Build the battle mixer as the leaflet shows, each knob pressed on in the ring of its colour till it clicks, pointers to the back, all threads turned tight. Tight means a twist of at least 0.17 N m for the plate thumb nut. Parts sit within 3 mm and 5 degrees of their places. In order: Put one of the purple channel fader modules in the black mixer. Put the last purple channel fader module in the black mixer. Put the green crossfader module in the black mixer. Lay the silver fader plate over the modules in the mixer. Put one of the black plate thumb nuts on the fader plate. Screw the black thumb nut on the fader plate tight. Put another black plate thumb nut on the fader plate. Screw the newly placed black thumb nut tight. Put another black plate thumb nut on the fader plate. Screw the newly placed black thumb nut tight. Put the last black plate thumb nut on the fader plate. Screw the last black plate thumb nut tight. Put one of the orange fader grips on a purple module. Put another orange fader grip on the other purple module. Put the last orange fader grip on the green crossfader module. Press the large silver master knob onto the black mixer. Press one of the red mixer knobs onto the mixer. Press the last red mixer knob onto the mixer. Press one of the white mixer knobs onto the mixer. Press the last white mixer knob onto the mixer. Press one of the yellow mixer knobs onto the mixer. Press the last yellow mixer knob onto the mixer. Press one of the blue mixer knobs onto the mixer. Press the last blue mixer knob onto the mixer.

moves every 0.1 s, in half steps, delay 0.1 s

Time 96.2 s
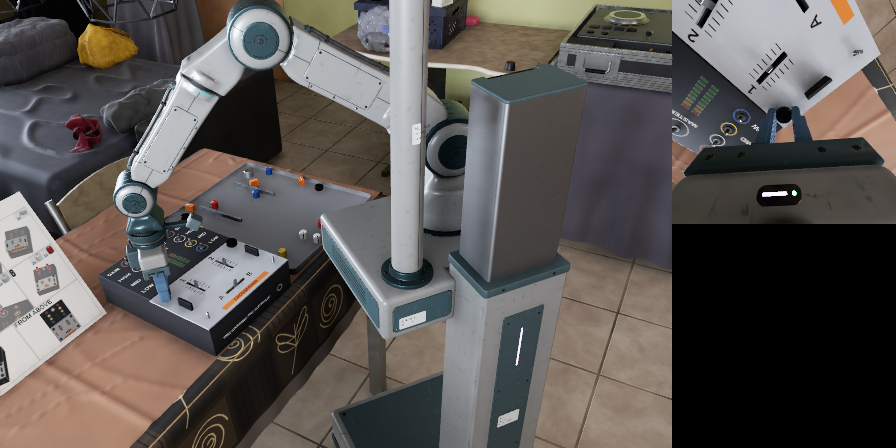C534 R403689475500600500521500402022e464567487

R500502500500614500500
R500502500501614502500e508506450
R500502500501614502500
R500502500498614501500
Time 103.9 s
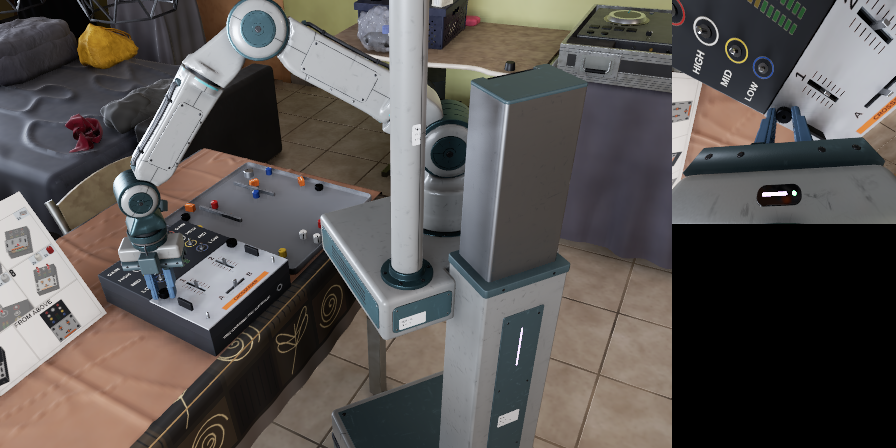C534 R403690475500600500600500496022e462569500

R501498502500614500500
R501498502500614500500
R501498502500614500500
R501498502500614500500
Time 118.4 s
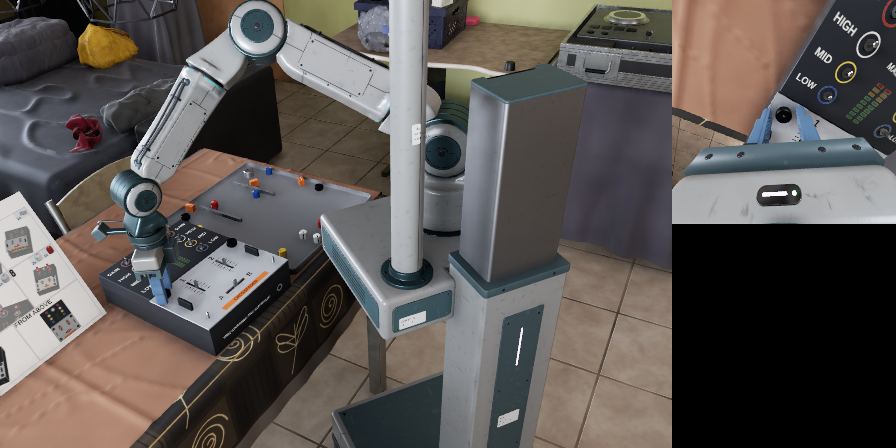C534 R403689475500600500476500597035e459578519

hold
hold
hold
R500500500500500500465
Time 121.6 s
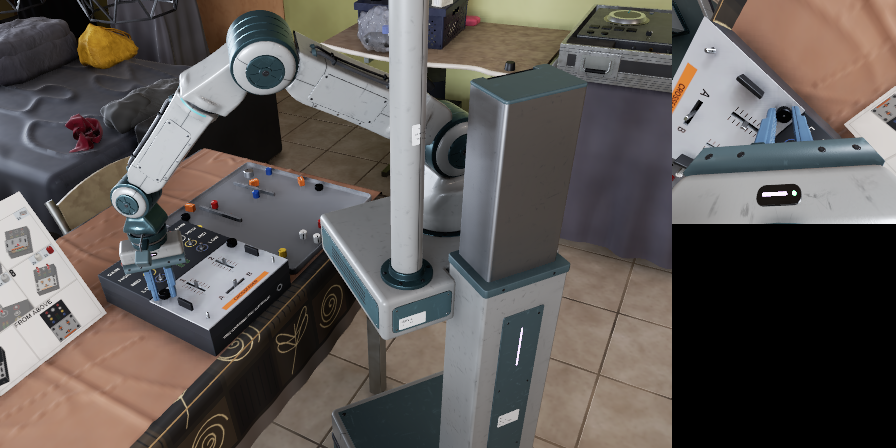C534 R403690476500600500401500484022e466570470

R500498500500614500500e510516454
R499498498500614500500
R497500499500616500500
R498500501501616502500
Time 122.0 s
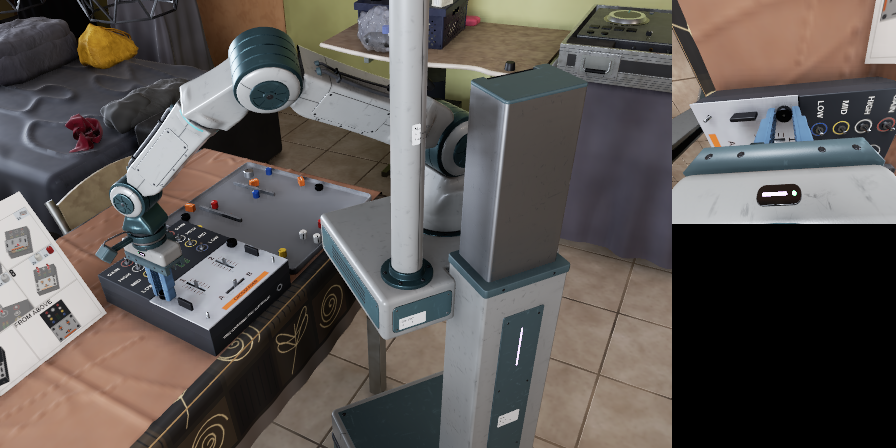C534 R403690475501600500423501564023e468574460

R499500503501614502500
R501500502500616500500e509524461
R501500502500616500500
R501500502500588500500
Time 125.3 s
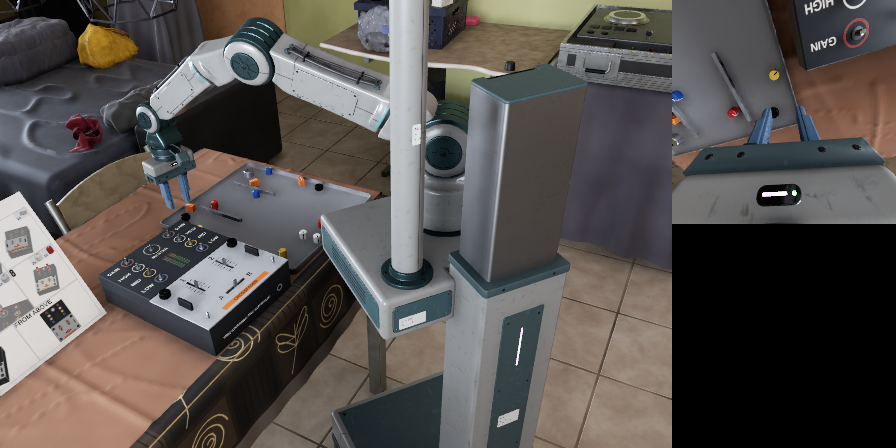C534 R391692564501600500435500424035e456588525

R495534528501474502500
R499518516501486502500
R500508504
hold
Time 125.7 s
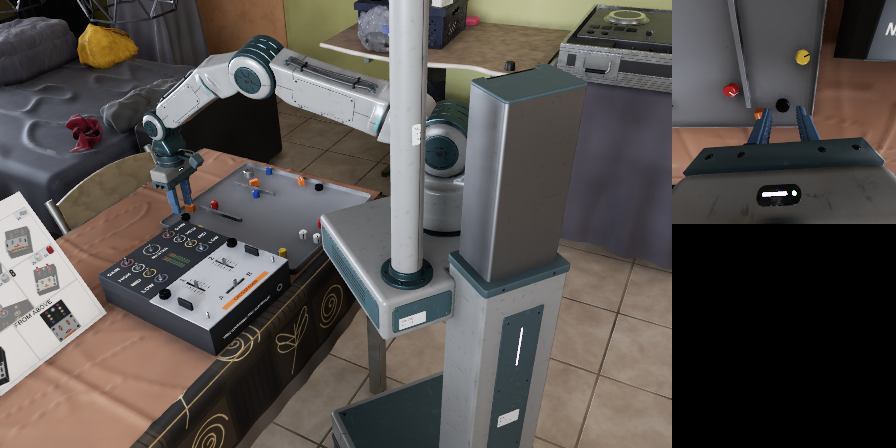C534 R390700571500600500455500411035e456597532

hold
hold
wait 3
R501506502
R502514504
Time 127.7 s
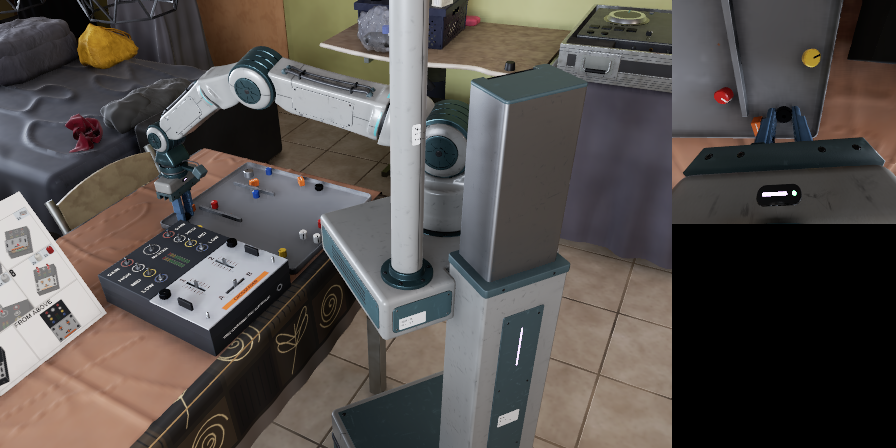C534 R390707572500600499456500410022e455603534

R502480499501498502500
R510466489501484502500
R525456473500460500500
R541448455499436498500
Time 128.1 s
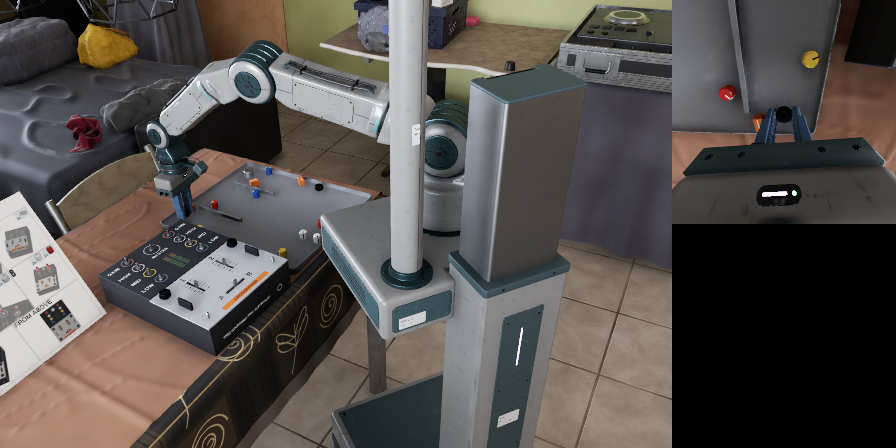C534 R391704571499600500460500408021e456598533

R555444442499416498500
R562448434499402498500
R563454432502398499500e545410484
R563464432500400500500e546422486
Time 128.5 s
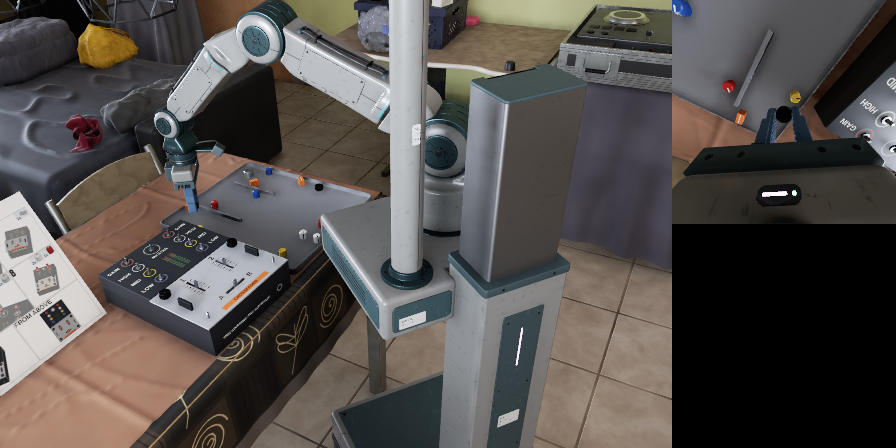C534 R402692559500600500520500402021e464577530

R564474429499400498500
R563482432501398497500
R562486432499398498500
R563490432499400498500
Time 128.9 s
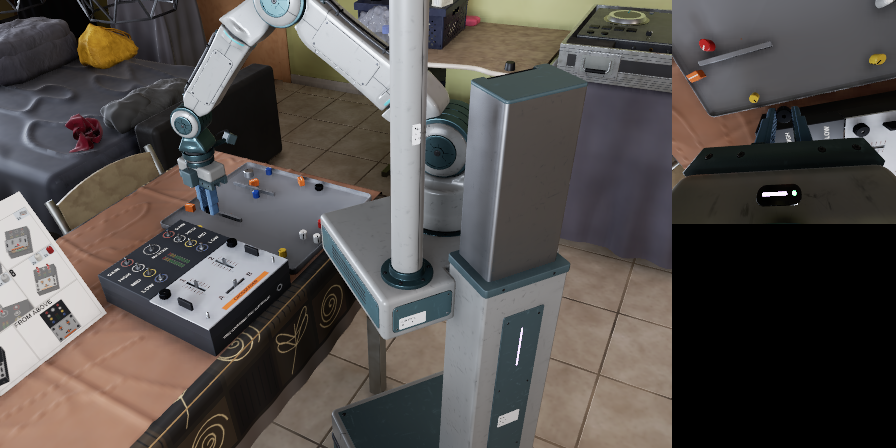C534 R417685542500600500588500452021e476560528

R563490432499400498500
R563490432499398498500
R562490432500398500500
R562492432500400500500
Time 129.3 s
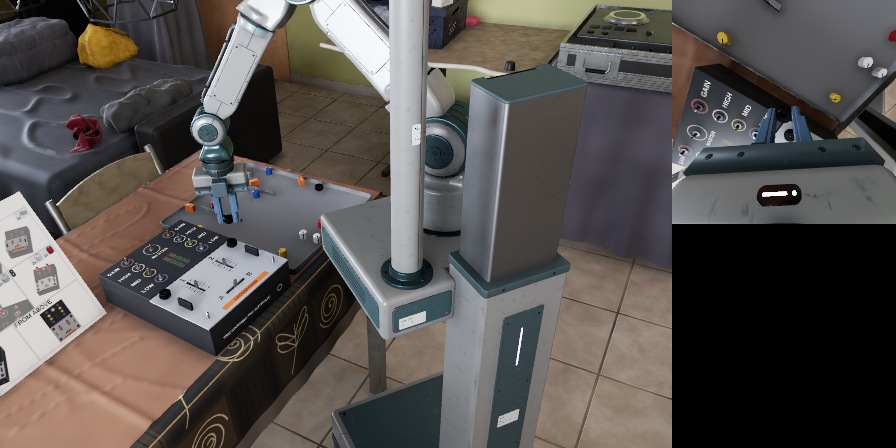C534 R431683526500600500596500528021e484552527

R563492430499400498500
R563490430499400498500e525476488
R562490432499400498500e525478487
R557494437499406498500e519484489
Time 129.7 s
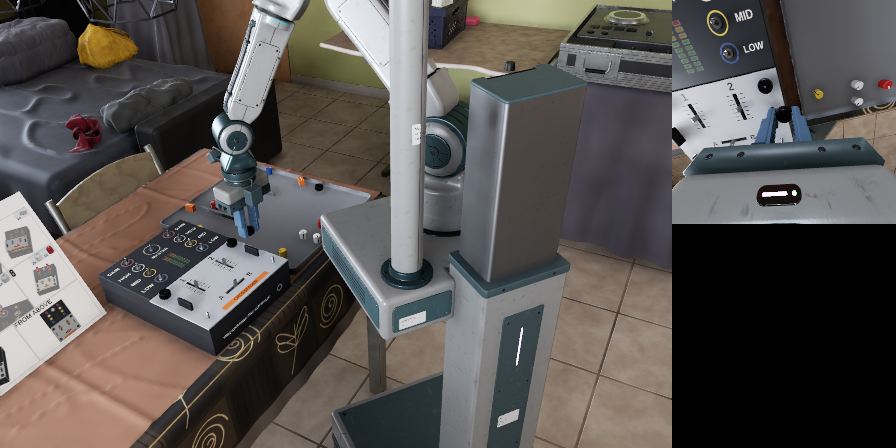C534 R442681513500600500558500581021e488548526

R552500446499418498500
R536508459498440501500
R519516478498470501500
R507516492499490498500
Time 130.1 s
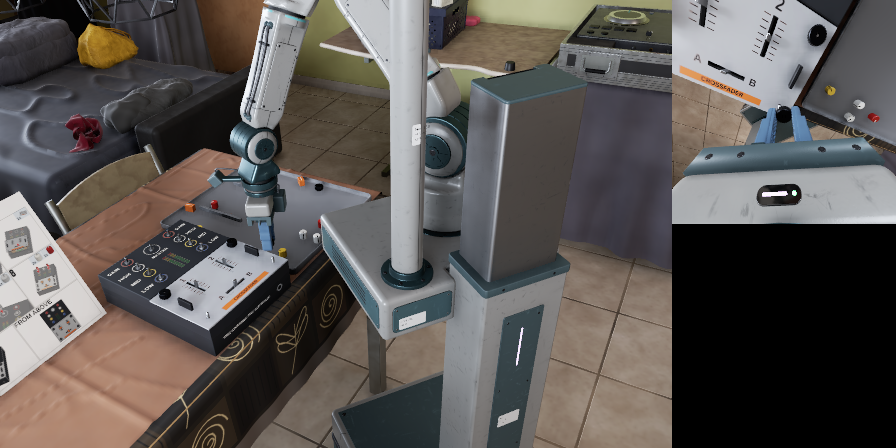C534 R454682500499600500498500600021e490546523

R502510499
R500502500500500500500
hold
hold
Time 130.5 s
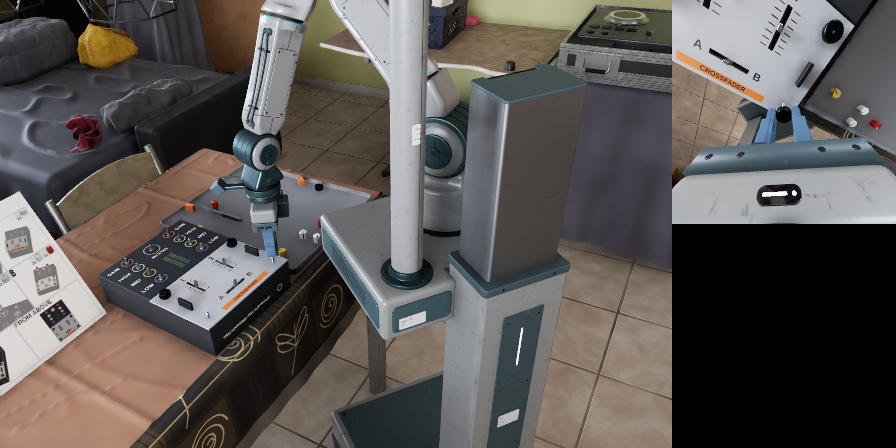C534 R454684500500600499496501600021e489547523

hold
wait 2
R501508502
R501518502
R500520500
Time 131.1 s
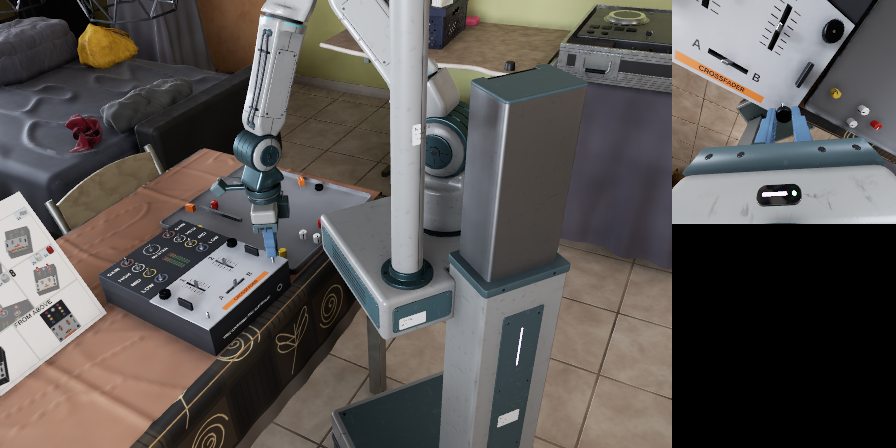C534 R454685500500600499496501600021e489547523

R500518500
R500516500
R501514502
R501510502
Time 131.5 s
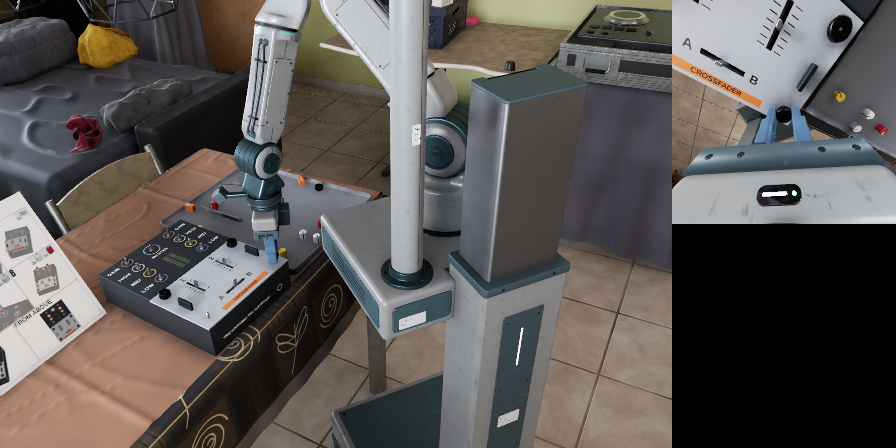C534 R454689500500600499496501600021e485549522

hold
hold
R500504500500548500500
R500504500500596500500
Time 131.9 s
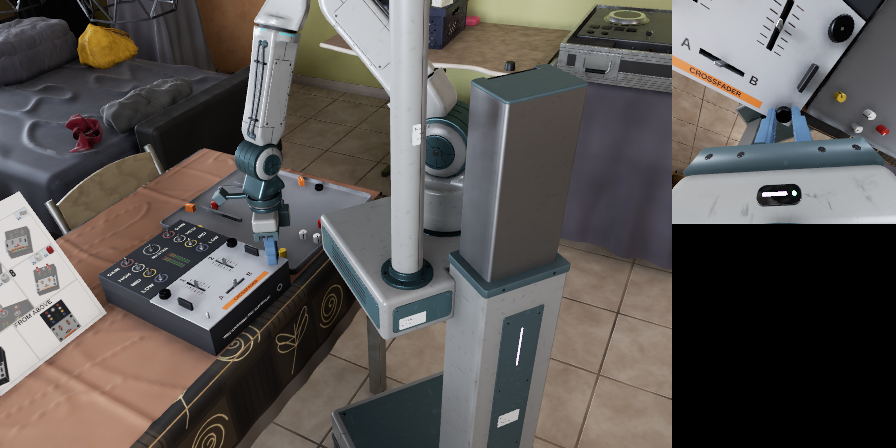C534 R454689500500600499500501600021e484550521

R500504500500612500500
R499504498501614502500
R499504498501616502500e492494449
R497504499500616500500
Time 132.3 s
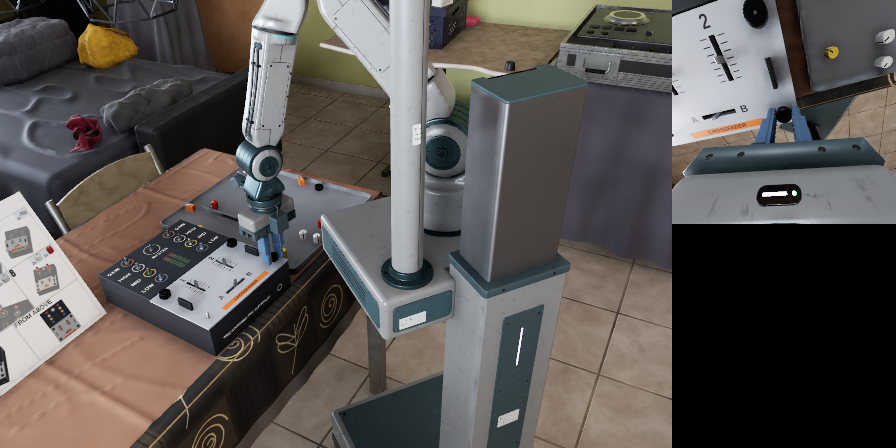C534 R454689500499600500575501566021e484548513

R497504499498614501500
R497504499498614501500
R497504499500616500500e497502460
R496504500501616502500
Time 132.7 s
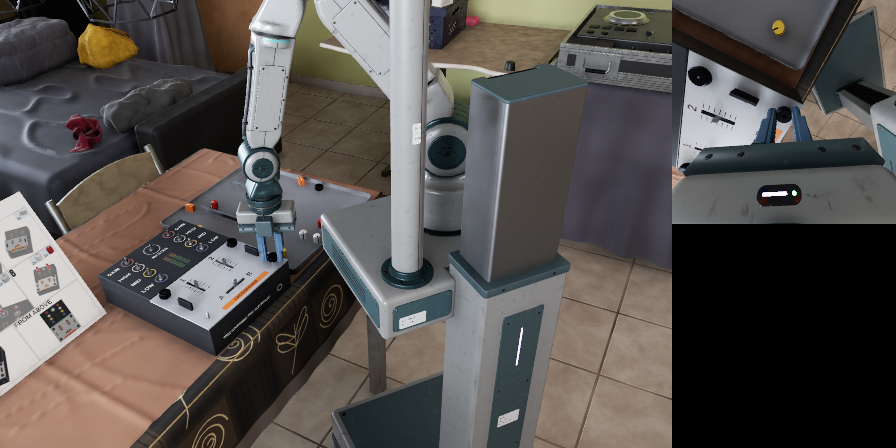C534 R454689500500600500599500486021e483547506

R496504500499616503500
R496504500498616501500
R496504502500614500500
R496504502501614502500
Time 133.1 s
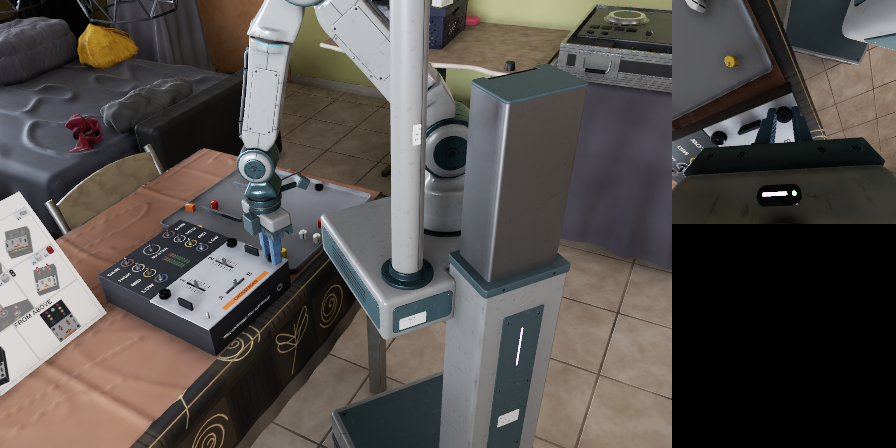C534 R454689500500600500554500416021e483547498

R496504502501616502500
R496504502501616502500
R496504502499614503500e494506463
R497504503499614503500
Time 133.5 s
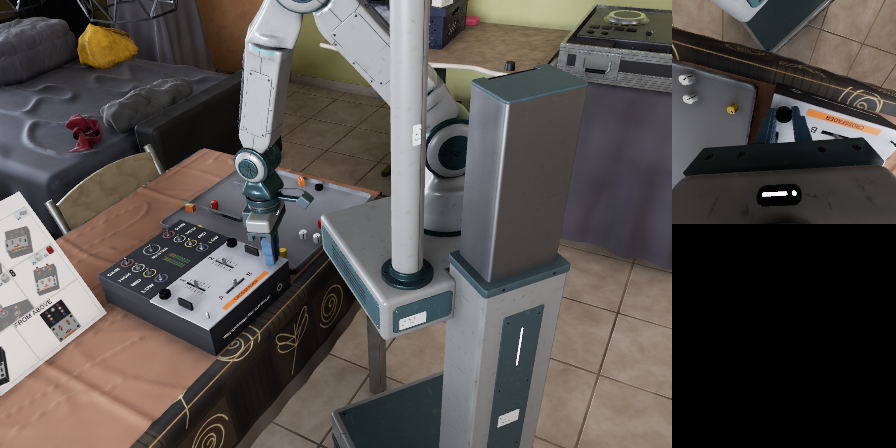C534 R454689500501600500471500404021e483548492

R497504503500616500500
R497504503500616500500
R497504503501616502500
R499504503501616502500
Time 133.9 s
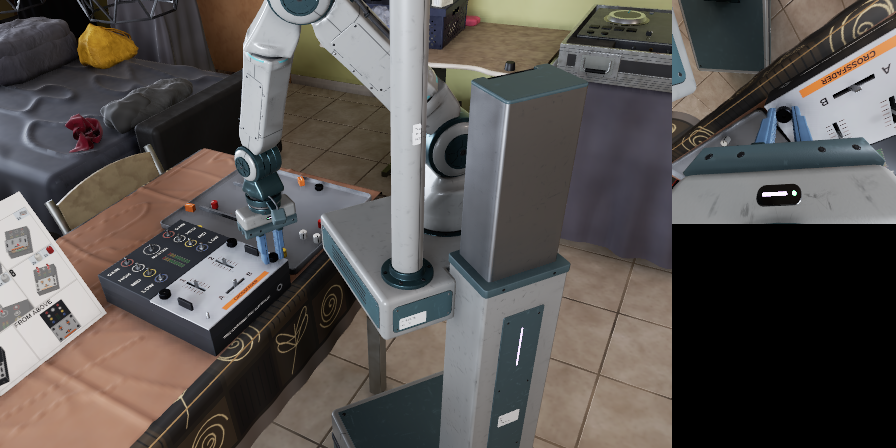C534 R454689500501600500409501460021e482549483

R499504503500616500500
R499504503500616500500
R499504503501616502500e498518452
R499504503500614500500
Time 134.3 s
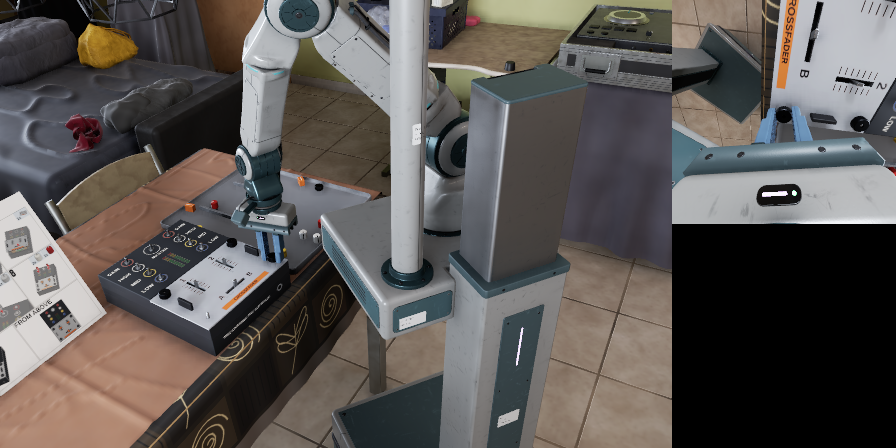C534 R454689500501600499410501544021e482551474

R501504502500614500500
R500504500500616500500
R500504500500616500500e499524454
R500504500500616500500
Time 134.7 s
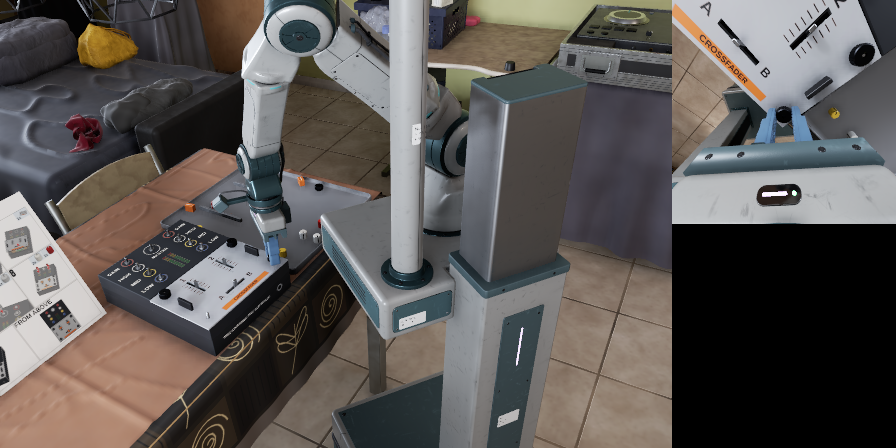C534 R454690500500600499475501597021e482555465

R500504500500616500500
R500502500500608500500e499524463
R500502500500566500500
R500502500500524500500
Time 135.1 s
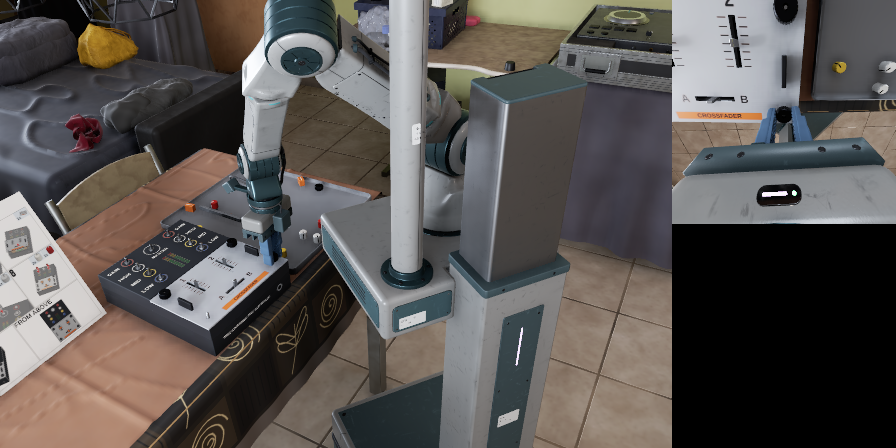C534 R454690500500600500551500586021e482560456

hold
hold
R500502500498500501514
hold
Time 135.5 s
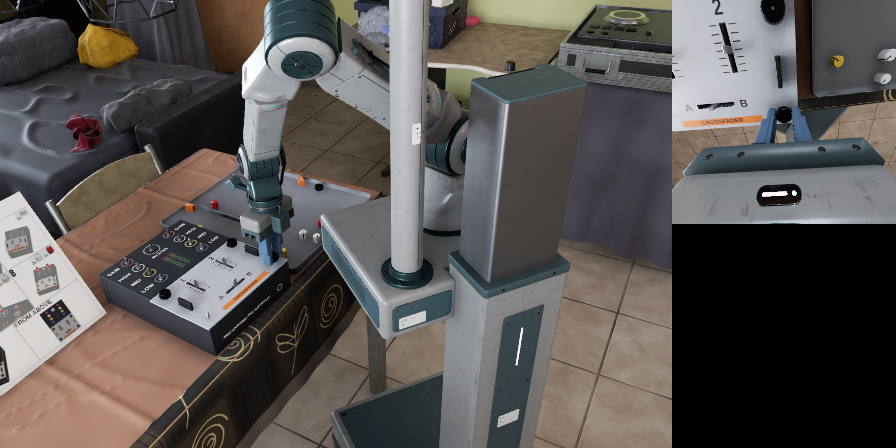C534 R454690500500600500555500583026e482560456

R500502500500500500500
hold
R500500500500492500500
R498500501500452500500
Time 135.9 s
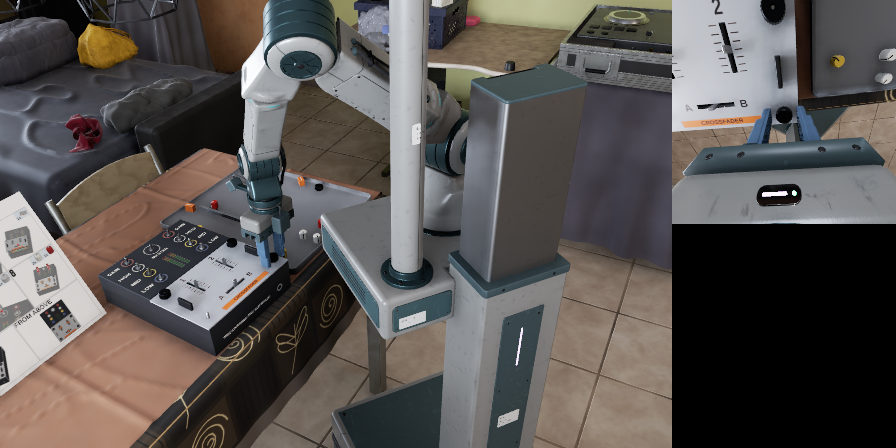C534 R454690500500600500555500584035e482560456

R499500503500410500500e498486525
R501500502500390500500
R500500500500386500500
R500498500500386500500
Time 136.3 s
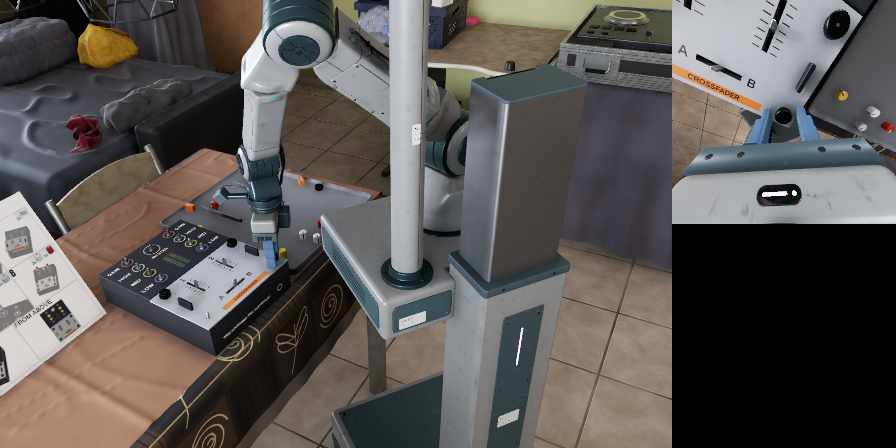C534 R454690501500600499491501600035e481558461

R500500500501386502500e501482537
R500500500501388502500
R500500500502388499500
R501500502502386499500
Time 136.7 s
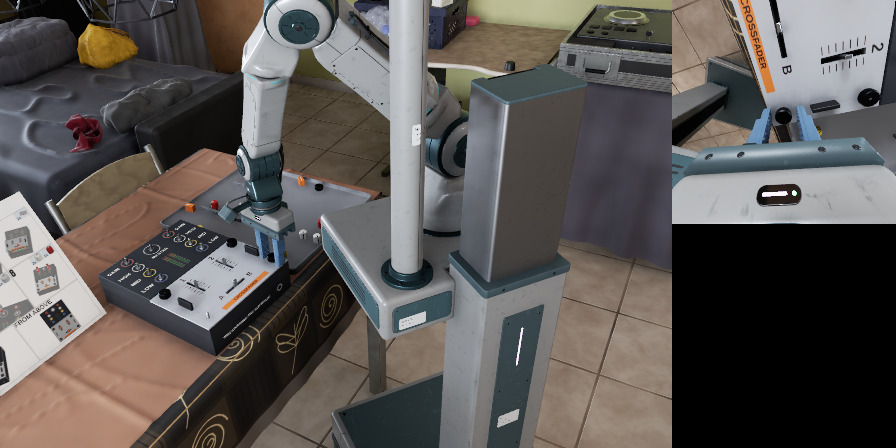C534 R454690501500600500418500558035e482554469

R500500500500386500500
R500498500500388500500
R500498500500388500500
R500500500502386499500
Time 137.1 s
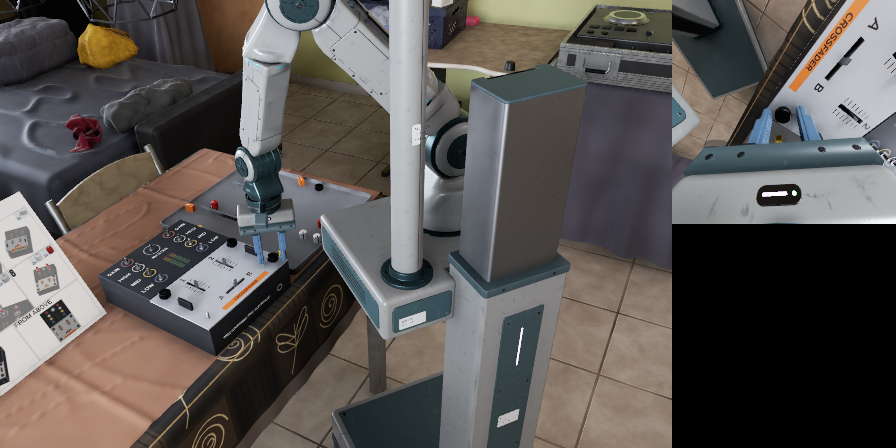C534 R454690500500600500403500475035e482550479

R501500502502386499500
R500500500500388500500
R500500500500388500500
R500500500500388500500
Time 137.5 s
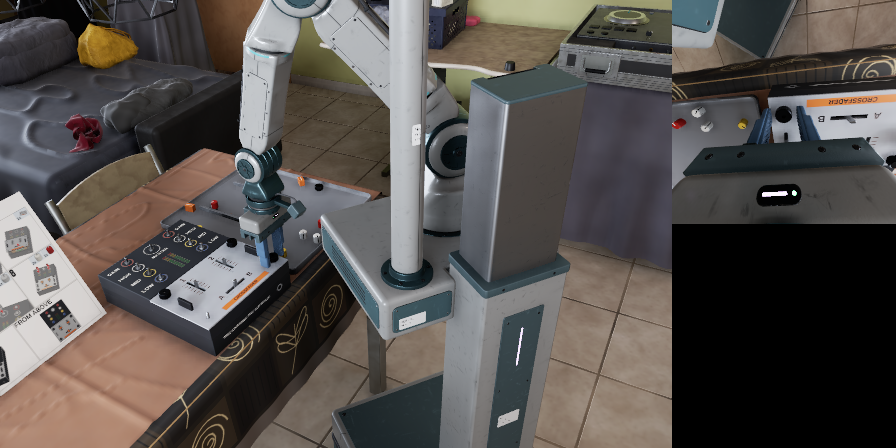C534 R454690500500600500456500410035e482548488

R502500499502388499500e500498524
R501500502502388499500
R500500500500388500500
R500500500500388500500
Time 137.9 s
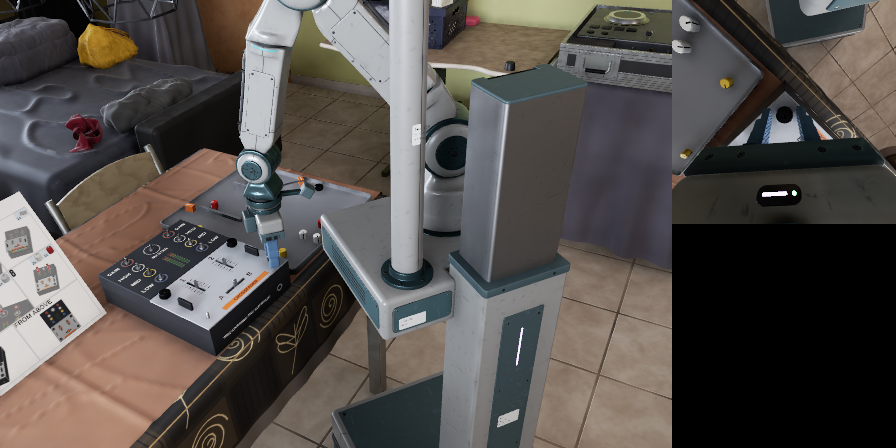C534 R454690500500600501539501408035e482547495

R500498500502386499500
R500498500502386499500
R500500500500388500500
R503502501499388498500e500502529
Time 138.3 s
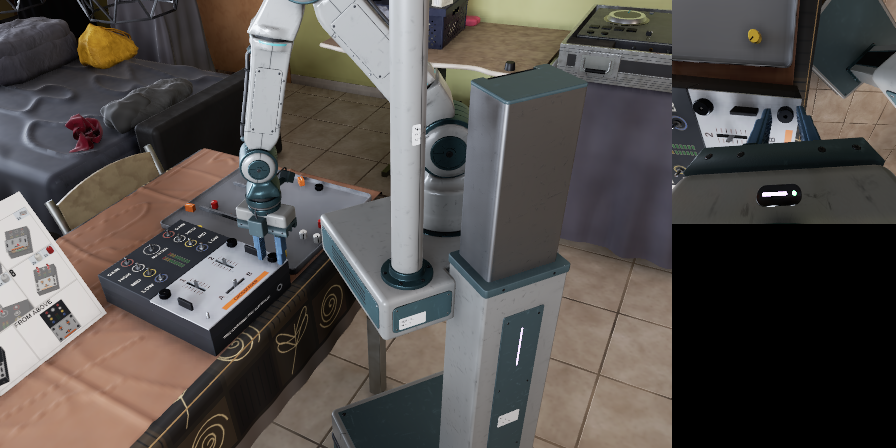C534 R454690500499600500598501481035e483547504

R502500499502388499500
R500500500500388500500
R500500500500388500500
R501500502500388500500
